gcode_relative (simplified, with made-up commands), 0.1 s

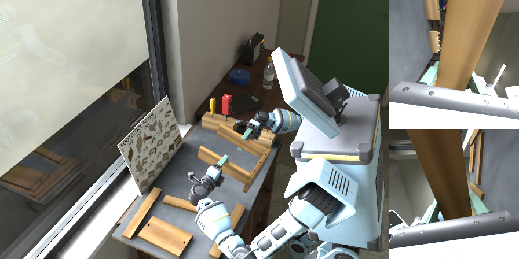R 416 -104 1022, 10 100 -1, 20 -3 -98, 64. L 442 52 1021, -11 -99 0, -20 3 98, 64. Base. Camera 37 1062 2078, 37 -69 -62, -89 -45 -4

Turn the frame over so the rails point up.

T1 G91 G1 X-1.5 Y0.5 Z0.5 A-0.6 B-6.5 C-0.5 S53.8
T2 G91 G1 X-1.4 Y0.1 Z2.7 A-0.5 B-6.5 C-0.4 S53.8
